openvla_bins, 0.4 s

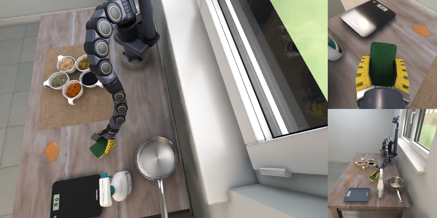R -275 162 688, -53 76 37, -74 -63 23, 48. Camera 775, -2 -34 -94

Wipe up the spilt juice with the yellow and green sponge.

58 156 121 130 133 136 128
